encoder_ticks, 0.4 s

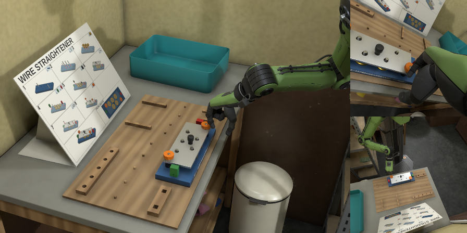R joints -23 36 132 -85 64, 340 -332 74, 0 0 -100, 74 -68 0, 25, tips 15 17 124, 15 70 125, 7 44 74, -10 40 66. Torso joints 757. Base. Camera 569 703 808, -8 -83 -55, -100 8 2
1782,2460,3547,1076,2778,25,15,17,124,15,70,125,7,44,74,-10,40,66,757,0,0,2048

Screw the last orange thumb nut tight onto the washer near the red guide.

1804,2437,3535,1081,2735,29,15,17,124,16,80,126,7,44,74,-10,40,66,757,0,0,2048
